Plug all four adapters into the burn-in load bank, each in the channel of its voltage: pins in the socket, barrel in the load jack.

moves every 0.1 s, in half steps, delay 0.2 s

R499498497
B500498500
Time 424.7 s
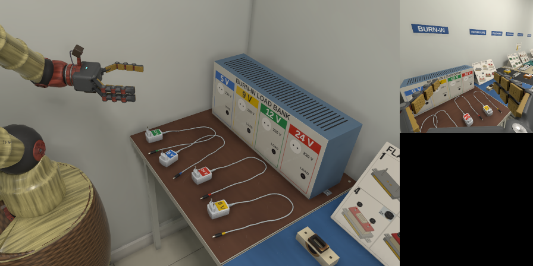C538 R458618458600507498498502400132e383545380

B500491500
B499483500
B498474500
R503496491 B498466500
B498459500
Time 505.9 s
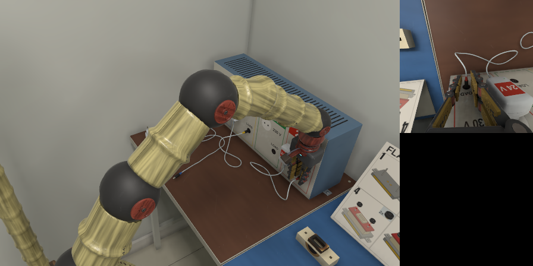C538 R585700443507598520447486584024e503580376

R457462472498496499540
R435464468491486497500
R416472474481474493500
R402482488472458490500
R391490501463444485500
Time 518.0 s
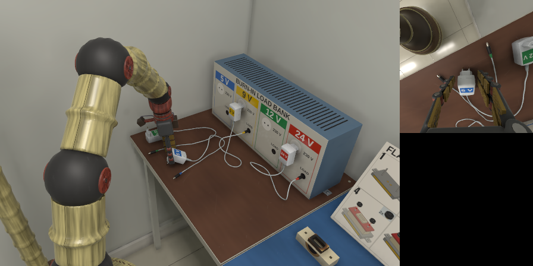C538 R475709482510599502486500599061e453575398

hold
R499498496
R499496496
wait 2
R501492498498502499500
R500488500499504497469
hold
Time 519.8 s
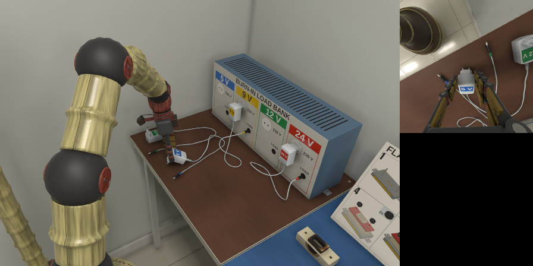C538 R475708482511599501488501599042e452575398

R501472496500498500500
R503454499501490498500
R506440502500478494500
R511436510497454486500
R514444520493430478500
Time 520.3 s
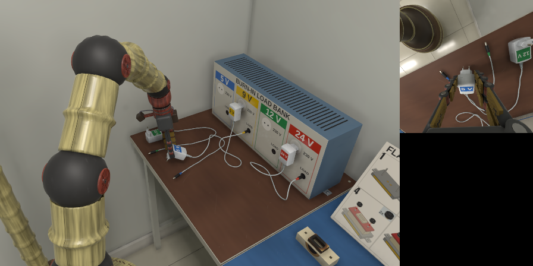C538 R475700482513599502479501598042e452572394

R516452531491412473500
R517456540487404470500
R517460547484402467500
R515464552481402463500
R513468558478404462500
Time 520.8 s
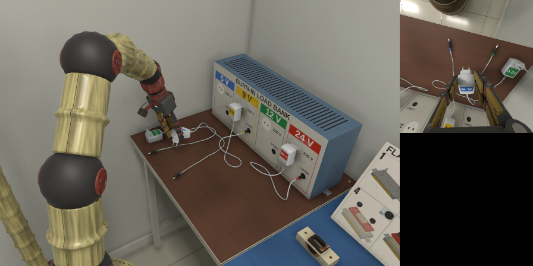C538 R479689490530595509422519560042e449570392

R513472564474406461500
R515474569471408457500
R517478570467410456500
R517480572466412454500
R521484571463414450500
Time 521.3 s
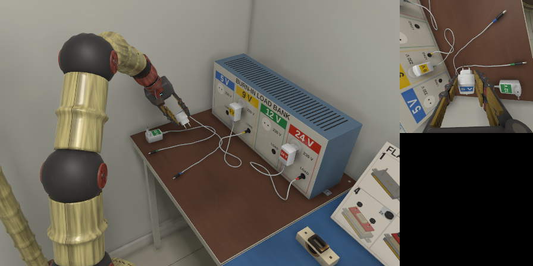C538 R484681510550584523425555464042e445574400

R525486571459416449500
R530488570455418448500
R536492566454422445500
R541496562452428444500
R548498556452436444500
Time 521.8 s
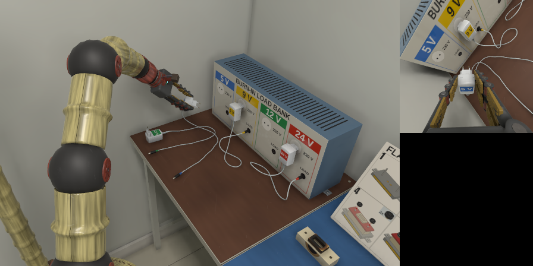C538 R491679530563569536503544410042e444583410

R554498549456444450500
R556500539470462466500
R550496531484478479500
R537496520493490491500
R526496510
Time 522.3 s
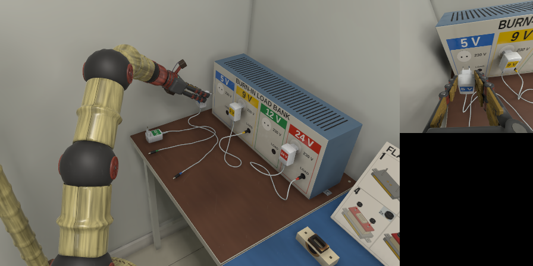C538 R505680544569558543552502414042e449591419

R512496502
hold
R499496496
R501496496501500498500
hold
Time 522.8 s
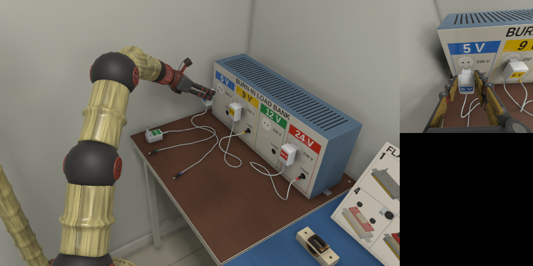C538 R508680546569558543553501415042e450593420

hold
R499496496
hold
hold
R498494495
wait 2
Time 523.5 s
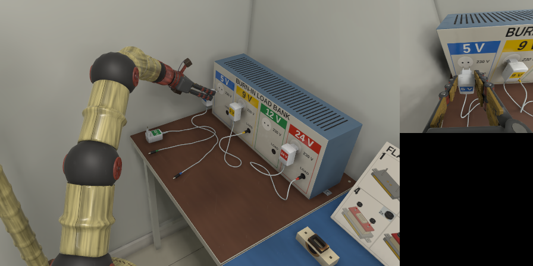C538 R508680546570557544553500415042e450593420

hold
R504496501
R508494503497498501500
R514494507496498501500
R518494509496498499500
R520496509498498499500
